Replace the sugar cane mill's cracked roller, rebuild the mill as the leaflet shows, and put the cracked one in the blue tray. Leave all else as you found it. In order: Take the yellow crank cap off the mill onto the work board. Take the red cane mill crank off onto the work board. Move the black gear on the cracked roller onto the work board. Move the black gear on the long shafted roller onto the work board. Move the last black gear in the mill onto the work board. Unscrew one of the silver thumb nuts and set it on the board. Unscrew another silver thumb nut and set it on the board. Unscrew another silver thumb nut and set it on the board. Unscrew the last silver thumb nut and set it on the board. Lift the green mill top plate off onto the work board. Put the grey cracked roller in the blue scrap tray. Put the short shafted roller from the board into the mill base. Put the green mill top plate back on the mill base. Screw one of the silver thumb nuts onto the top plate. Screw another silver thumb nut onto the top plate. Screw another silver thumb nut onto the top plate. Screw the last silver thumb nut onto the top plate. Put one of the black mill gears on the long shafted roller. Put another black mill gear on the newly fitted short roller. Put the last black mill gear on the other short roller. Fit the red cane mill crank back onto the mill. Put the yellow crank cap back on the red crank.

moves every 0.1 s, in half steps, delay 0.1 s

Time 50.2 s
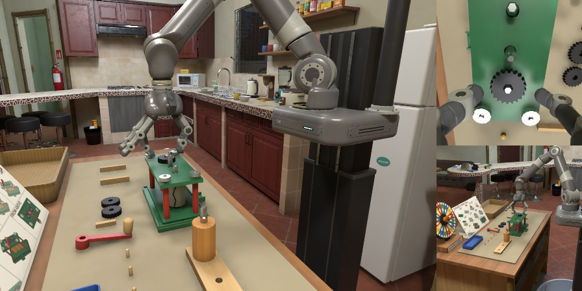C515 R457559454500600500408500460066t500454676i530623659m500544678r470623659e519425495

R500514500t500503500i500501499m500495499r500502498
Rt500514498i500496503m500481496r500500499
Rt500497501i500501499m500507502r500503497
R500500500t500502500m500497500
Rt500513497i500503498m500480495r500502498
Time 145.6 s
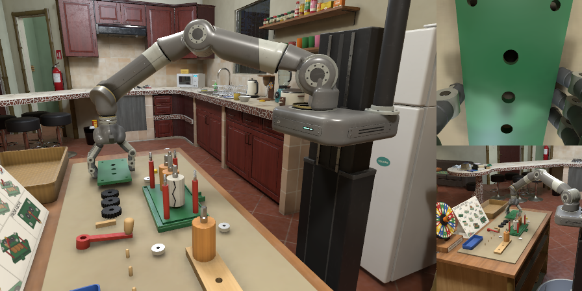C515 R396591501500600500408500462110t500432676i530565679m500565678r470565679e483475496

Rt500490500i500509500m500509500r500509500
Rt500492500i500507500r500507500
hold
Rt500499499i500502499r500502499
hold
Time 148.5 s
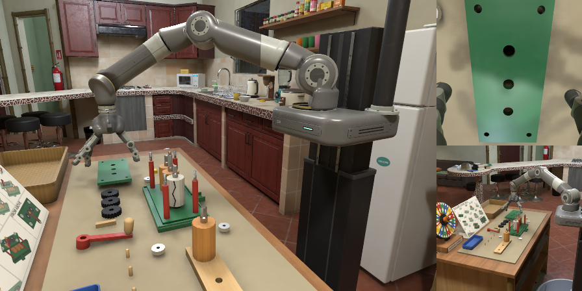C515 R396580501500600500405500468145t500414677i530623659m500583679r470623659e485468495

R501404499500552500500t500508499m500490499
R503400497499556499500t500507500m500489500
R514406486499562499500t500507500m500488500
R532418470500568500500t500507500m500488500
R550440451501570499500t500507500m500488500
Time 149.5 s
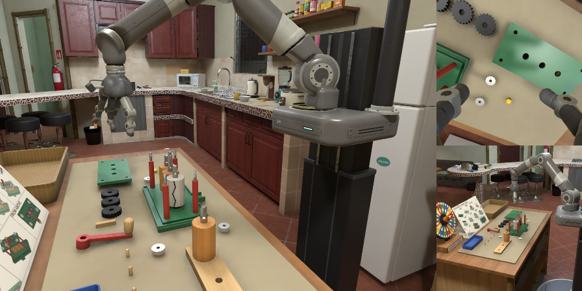C515 R415547483499600500430500571089t500436676i530623658m500549678r470623658e504435478

R571502430499556499500t500510500m500488500
R571502430499554499500t500509500m500488500
R572500428500554497500t500510500m500488500
R572500428501556499500t500511500m500489500
R572502428500556500500t500512500m500495500
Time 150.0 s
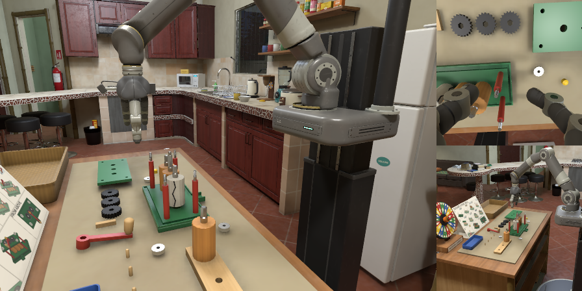C515 R435548464500600500476500597059t500449676i530623658m500532678r470623658e517424467

R572502428499556499500t500512500m500496500
R571500430499556499500t500513500
R571502430501554499500t500513500
R570500431501554499500t500503499m500496499
R568500432499552499500t500509497i500499501m500486495r500499501
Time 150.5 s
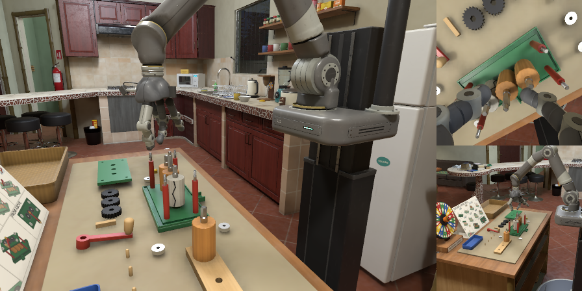C515 R455548444500600500529500596035t500466676i530623658m500525678r470623658e531418457

R556500445499544499500t500503499i500501499m500498499r500501499
R540500461500532500500t500512497i500499501m500488496r500499501
R524502476500518500500t500501501i500502498m500508503r500502498
Rt500503500i500501499m500499500r500501499
Rt500498502i500502498m500510503r500502498
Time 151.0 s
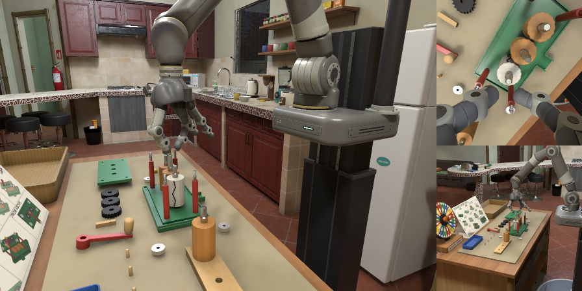C515 R468548431499600500561500580016t500475674i530623659m500515675r470623659e540415453

Rt500499501i500503497r500503497
hold
R501512499
R501534501
R500550503
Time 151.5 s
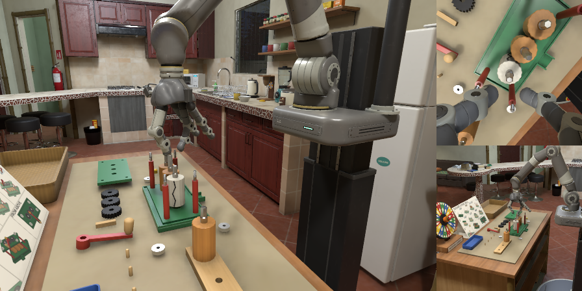C515 R468549431500600500561500579027t500474676i530622659m500524678r470622659e539415453

R501558501500498500500
R501552501t500502500i500502498m500497499r500502498e467518491
R501540501t500507498i500499500m500488496r500499500
R501524501t500502500i500502498m500496499r500502498
R500508500t500509497i500501499m500487496r500501499
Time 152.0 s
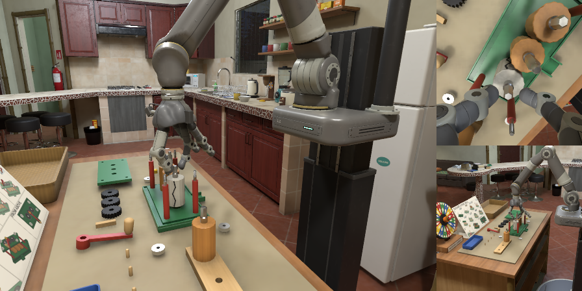C515 R468563431500600500560500580023t500475675i530621660m500521677r470621660e531420449

Rt500502500i500505495m500499501r500505495
Rt500502501i500505495m500501502r500505495
R500500500t500496502m500506503
Rt500504499i500504497m500493498r500504497
Rt500513495i500501500m500480492r500501500
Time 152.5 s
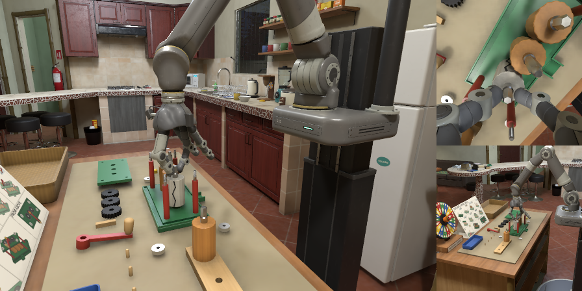C515 R468564431500600500560500580015t500479675i530619662m500517677r470619662e531420449

Rt500502501i500505495m500498501r500505495
Rt500500501m500501501
Rt500506498i500501499m500490496r500501499
Rt500514494i500498502m500478489r500498502
Rt500517492i500495504m500476487r500495504
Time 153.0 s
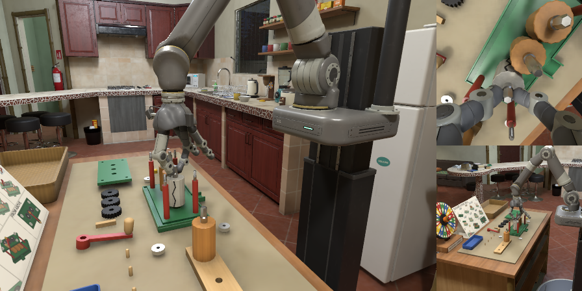C515 R468564431500600500560500580009t500481676i530619662m500513677r470619662e531420449

Rt500517493i500493505m500476488r500493505
Ri500493505r500493505
Ri500496503r500496503
Ri500499500r500499500
R500496500
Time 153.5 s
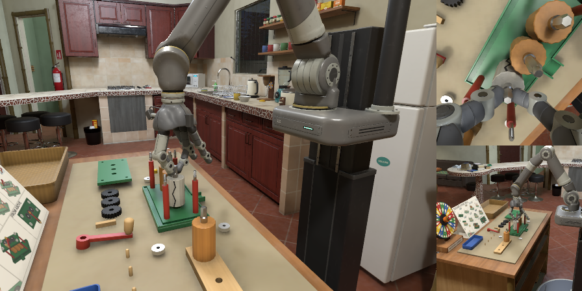C515 R468564431500600500560500580006t500483675i530607671m500512676r470607671e531420449

R500484500
R500470500i500495503r500495503
R500458500i500492504r500492504
R499450501
R500434500
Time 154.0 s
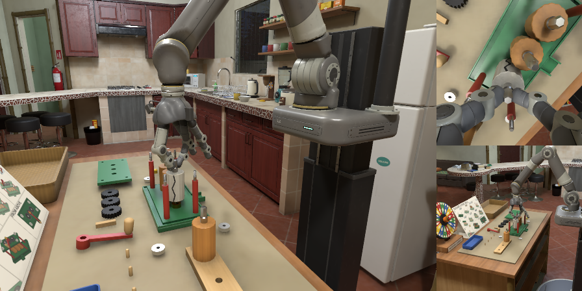C515 R468559431500600500560500580006t500483675i530604672m500512676r470604672e534418450

R500416500i500495502r500495502
R501402501
R500400497
R495416470499506496500
R489442439497514494500
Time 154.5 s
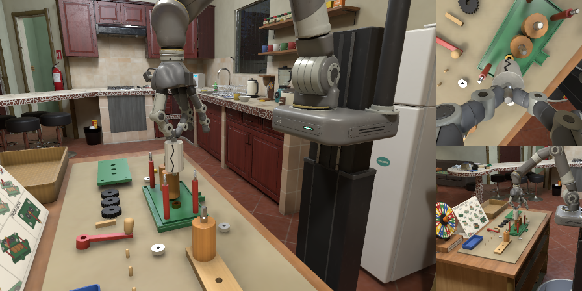C515 R468536431499600500560501580006t500483675i530596675m500512676r470596675e546411458

R486474414497518494500
R486496400496520493500
R488508397494522494500
R488516400493522496500
R493520401493524496500
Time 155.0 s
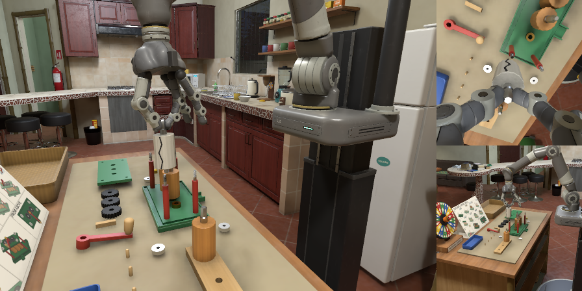C515 R465529408504600496573499569006t500483675i530596676m500512676r470596676e542415449

R496524401493524496500
R496526401493522496500
R494526403491522497500
R494526405491522497500
R496524412491520497500e478534462
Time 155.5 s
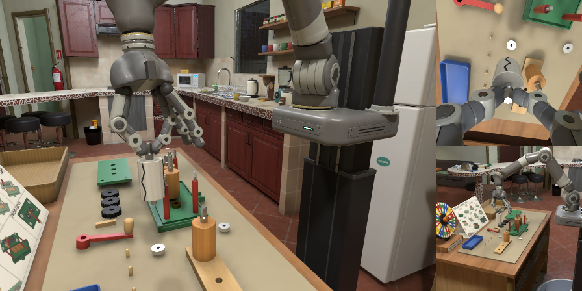C515 R464536381507599490586499551006t500483675i530596676m500512676r470596676e534424435

R496518432493514499500e484526473
R496510455494510500500e491516483
R498504479496506501500
hold
hold
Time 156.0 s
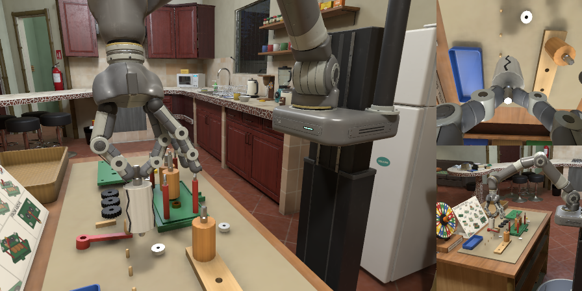C515 R463541364507599484592500540006t500483675i530596676m500512676r470596676e531431428

hold
R500496500
hold
hold
R500496500
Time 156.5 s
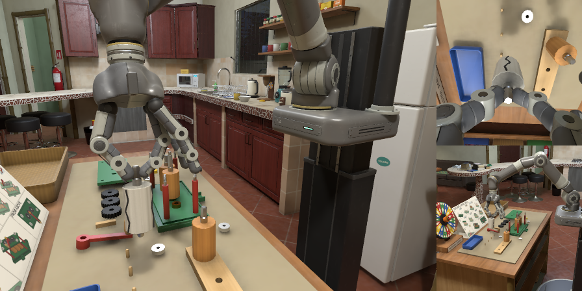C515 R463541364507598484592500540006t500483675i530596676m500512676r470596676e531431428

hold
hold
hold
R494504480496500499500
R484510456493500496500
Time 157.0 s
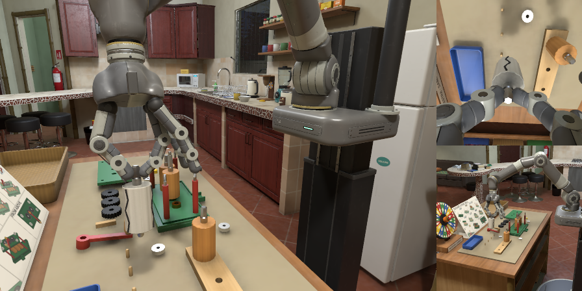C515 R463541364507598484592500540006t500483675i530596676m500512676r470596676e531431428

R475520431487500493500
R469526414483500492500
R467526407480500492500
R464526404480500492500
R464526402480500492500
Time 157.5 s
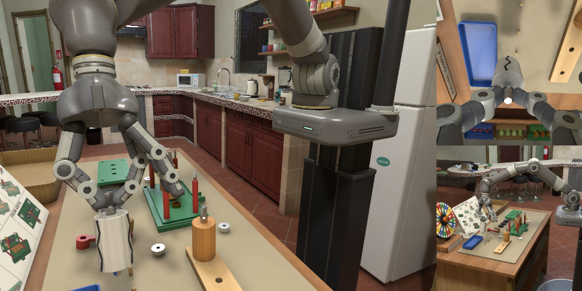C515 R456546345513595473592499540006t500483675i530596676m500512676r470596676e520444420

R466532406479502490500
R475548420477502492500
R483564439477502492500
R492562465482500493500
R497554486487500496500
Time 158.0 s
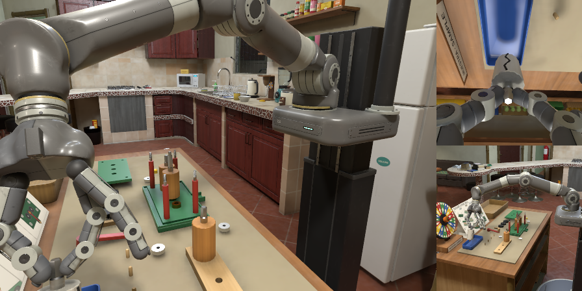C515 R449558322521588457592497540006t500483675i530596676m500512676r470596676e507471413

R500540497
R500530503
R493520516501500501500
R486516531506500500500
R484520540508500500500
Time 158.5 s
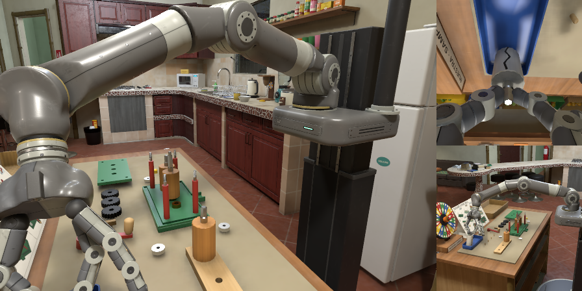C515 R448569321523585453592498540006t500483675i530596676m500512676r470596676e504478414

R484522537508500500500
R485528536508500500500
R485530536510500501500
R485530533511500500500
R488532530511500500500
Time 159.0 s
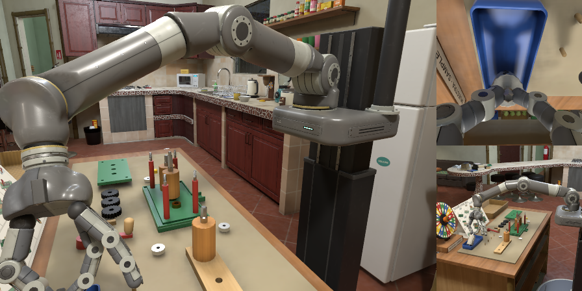C515 R444575331522589460592495540006t500483675i530596676m500512676r470596676e502479415

R488536527511498500500
R489536526511498500500
R492534520510500501500
R495528514508500500500
R496524510507500501500
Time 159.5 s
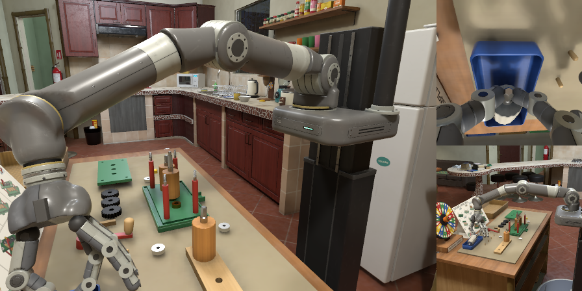C515 R440584339523592469591491540006t500483675i530596676m500512676r470596676e500487415

R494522509506500500500t500512495i500499501m500481491r500499501
Rt500504499i500499500m500493498r500499500
R500504503501500501500t500499500i500500499m500501500r500500499
Rt500498500i500501500m500502500r500501500
Rt500497499m500503499
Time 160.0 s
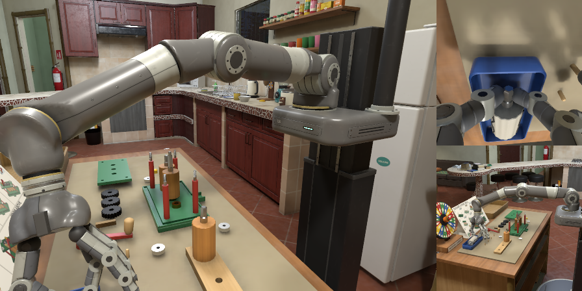C515 R439589341523593472591489539008t500482675i530595676m500513677r470595676e500492415

Rt500496500m500503500
Rt500494501i500513493m500508501r500513493
Ri500520488m500508501r500520488
Rt500496501i500520487m500507501r500520487
Rt500497500i500514490r500514490
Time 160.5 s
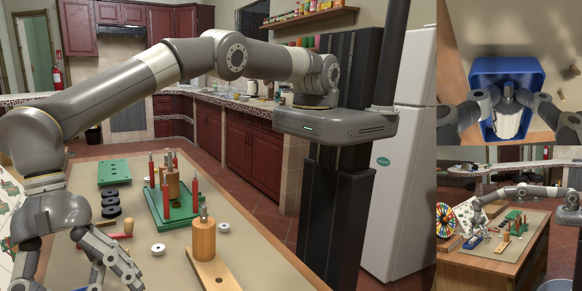C515 R440589341522593472591490539020t500476675i530607671m500520677r470607671e500491414

Ri500510492r500510492
Ri500507494r500507494
Rt500499500
hold
hold
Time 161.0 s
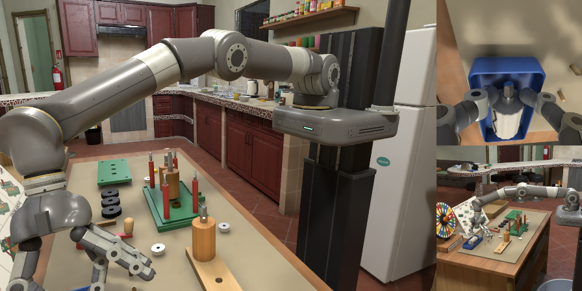C515 R440589341522593472591490539027t500474676i530623658m500524678r470623658e500491414

Ri500501499r500501499
hold
hold
R499500501
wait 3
R497478506
R495454514t500495500m500505500
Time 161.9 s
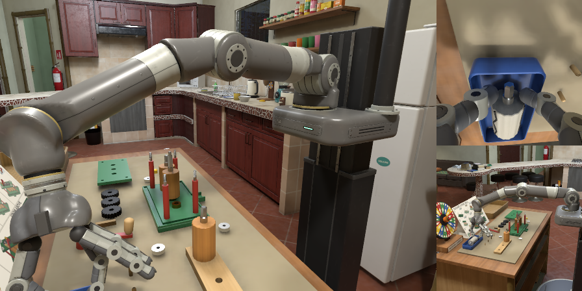C515 R439589341522593472591490539027t500474676i530625657m500524678r470625657e500492415

R496426521503498503500t500487500m500514500
R500408523506498503500t500480500m500520500
R510396518509498506500e521416507
R520400522511498505500e534412505
R540416530513500507500t500495500e551400502
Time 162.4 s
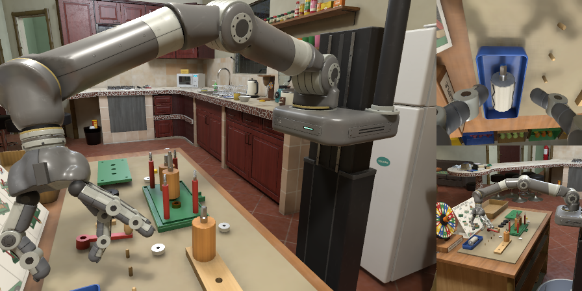C515 R439569346520595476591491540059t500458676i530625657m500541678r470625657e503474416

R560438541514500508500
R579464548514498508500
R590484551513498507500
R594498555514498505500e585424499
R594500555514498505500e597438486
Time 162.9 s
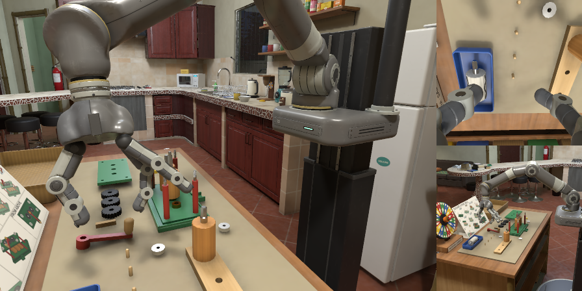C515 R456554357512598486592494540067t500453676i530625657m500544678r470625657e521445419

R596500554513500507500e604450481
R594500552513500507500e607458481
R590500554513498507500e604468484
R584500551511498505500e590470499
R569500541510500504500e568480502
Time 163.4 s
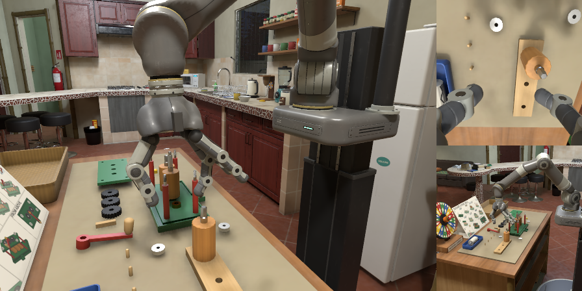C515 R481554372506600496592497540067t500453676i530625657m500544678r470625657e549431416

R547500529509500503500e551490496
R523502514e528500494
hold
hold
hold
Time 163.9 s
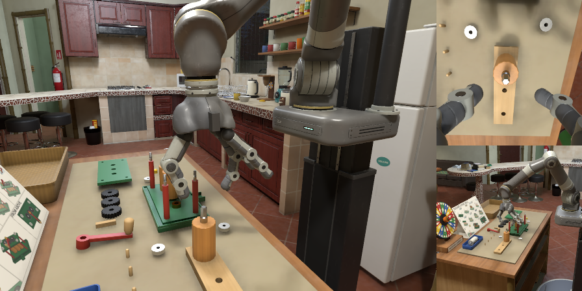C515 R492555379503600501592497540067t500453676i530625657m500544678r470625657e560428416

R500520500e503514480
R500542500e505530463
R500558497e509542453
R499560499e502542458
R499558501e492534468
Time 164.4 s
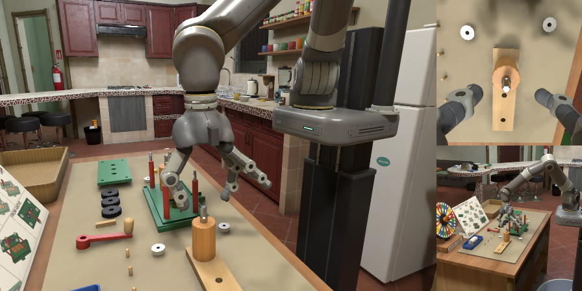C515 R492562379503600502592496540067t500453676i530625657m500544678r470625657e561434409

R499552501t500504500m500496500
R499540501t500505500m500495500
R499526501
R500512500t500506499i500498502m500491499r500498502
R500504500t500502500i500501500m500499500r500501500
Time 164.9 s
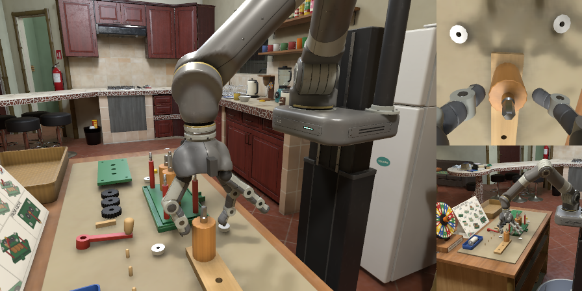C515 R491575379503600502592496540060t500457676i530625657m500540678r470625657e559441403

Rt500509499i500497503m500488498r500497503
Rt500503501i500500499m500497501r500500499
Rt500504501m500496501
Rt500503500i500502498m500497500r500502498
Rt500513497i500501499m500482495r500501499
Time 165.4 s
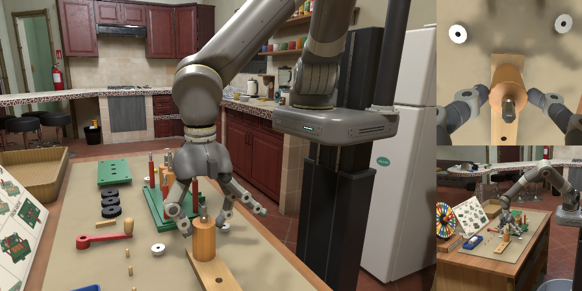C515 R491575379503600501592497540048t500462676i530620661m500533678r470621661e559441403

Rt500521493i500498502m500469488r500498502
Rt500524492i500494505m500466486r500494505
Rt500525492i500493505m500464486r500493505
Ri500493505r500493505
Ri500494504r500494504
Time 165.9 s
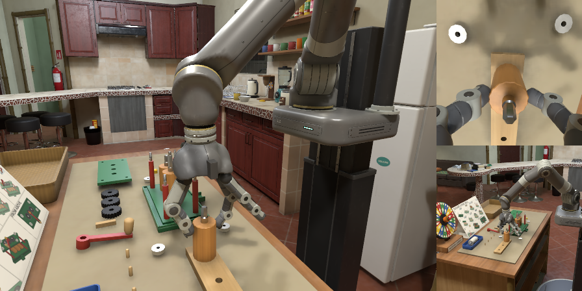C515 R491576379503600501592496540043t500465675i530613667m500531677r470613667e559441403

Ri500493504r500493504
hold
R500496500i500494504r500494504
R500482500i500493504r500493504
R500464500
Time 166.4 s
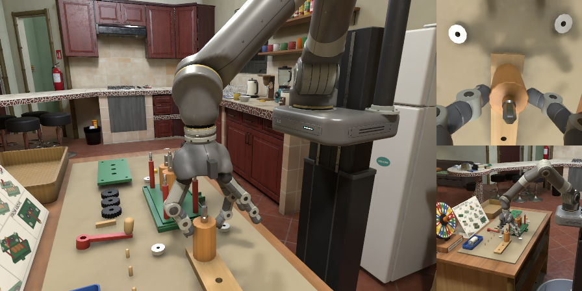C515 R491575379503600501592496540043t500465675i530605672m500531677r470605672e559441403

R501452501i500498501r500498501
R500444503i500498501r500498501
R495428511
R489420526
R475442557
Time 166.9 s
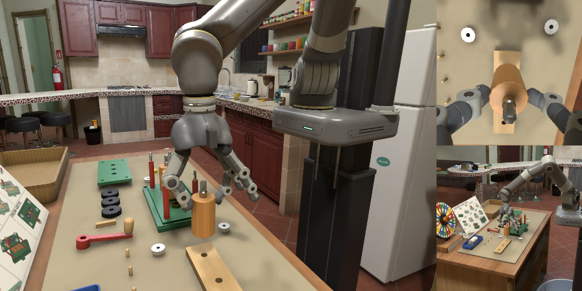C515 R491560380503600501592497540043t500465675i530599675m500531677r470599675e562434409

R462474585
R455494596
R456498597
R459498597
R458500598
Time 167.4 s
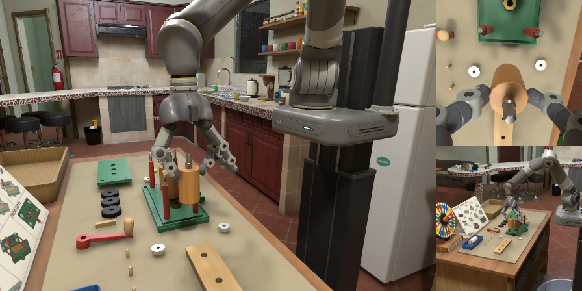C515 R480554404503600501592497540043t500465675i530599675m500531677r470599675e557427418

R458498595
R462498588
R471498567
R481498546
R492498523
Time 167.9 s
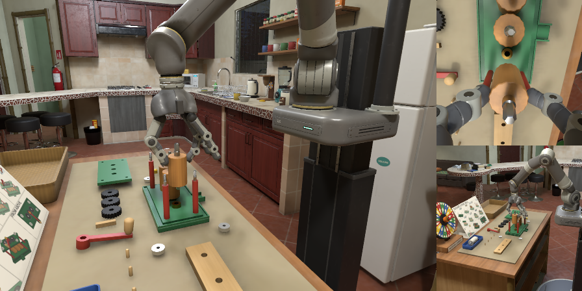C515 R470555426504600501592496540043t500465675i530599675m500531677r470599675e547425425

hold
R500498500
hold
R499502501
R497514509
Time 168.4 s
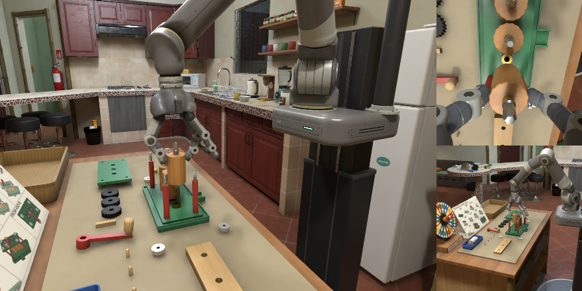C515 R470555428503600501592496540043t500465675i530599675m500531677r470599675e546425426

R493530516
R492540514
R493542510
R497538506
R500532503
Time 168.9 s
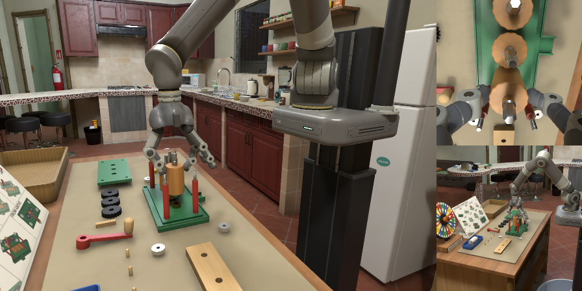C515 R468564431504600502592496540043t500465675i530599675m500531677r470599675e540429423

R501526501
R501520501
R500516500e489506500
R500514500e490506502
R500508500e494504500
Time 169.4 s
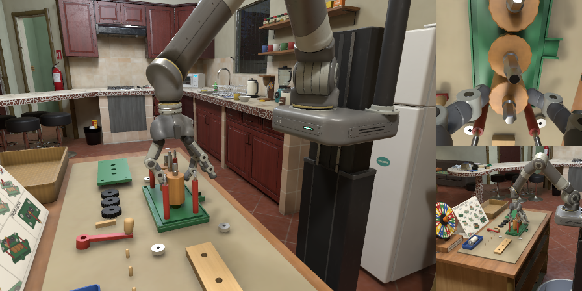C515 R468571431503600501592496540043t500465675i530599675m500531677r470599675e536432421

Re499500501
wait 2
R500500500t500518495m500472491
Rt500506499m500490498
R500498500t500499500m500501500
Rt500498500m500502500
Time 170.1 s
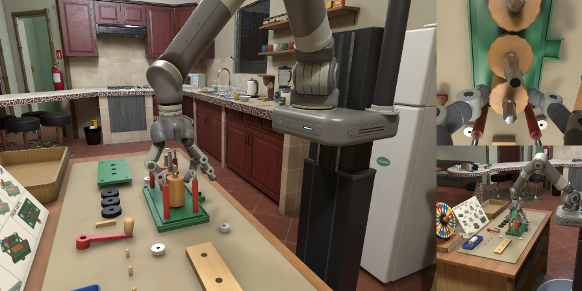C515 R468572431503600501592496540045t500464676i530599675m500532678r470599675e535433421

Rt500497500m500503500
Rt500496500m500503500
Rt500491500i500512492m500509500r500512492
Rt500493500i500519488r500519488
Ri500520487r500520487
Ri500515489r500515489
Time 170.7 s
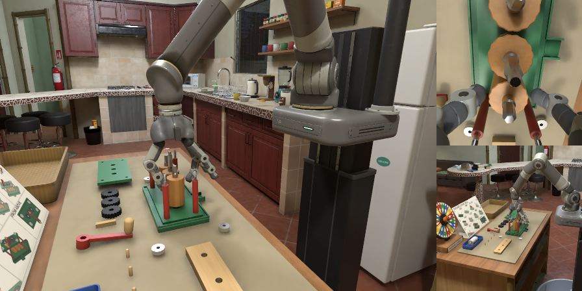C515 R468572431503600501592496540061t500456676i530608669m500540678r470608669e535433421

R500498500
R500490500i500505496r500505496
R500480500
R500470500i500502498r500502498
R501462501r500502498
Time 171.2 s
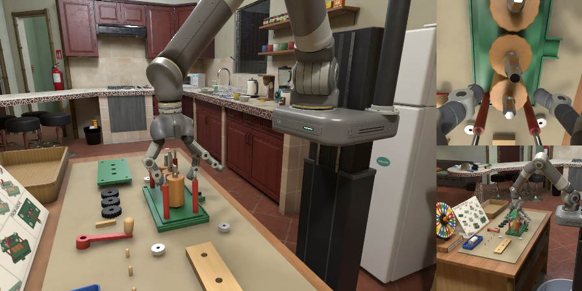C515 R468570431503600501592497540065t500455676i530623658m500543678r470623659e536432422

R500454500r500503497
R500450500
R499450501
R500452500
R500456500
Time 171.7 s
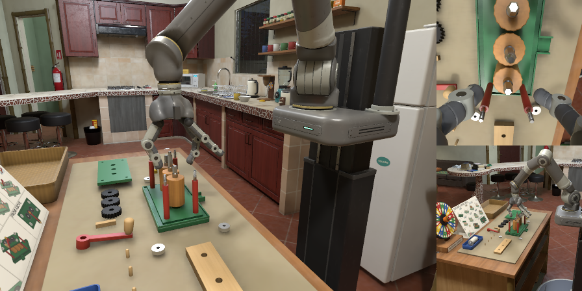C515 R468557431503600501592497540065t500455676i530624657m500543678r470622659e543426426

R500462500
R500472500
R500482500
hold
hold
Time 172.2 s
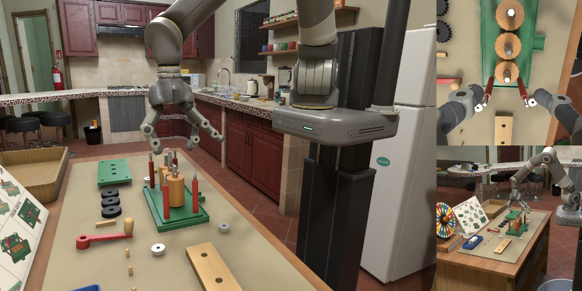C515 R468548431503600501592497540065t500455676i530625657m500543678r470622659e547422429

hold
Rt500497501i500499501m500503501r500502498
Rt500486504i500491507m500514503r500494504
Rt500469504i500479515m500531503r500485510
Rt500459500i500471518m500536501r500478514
Rt500468498i500474514m500533497r500483510
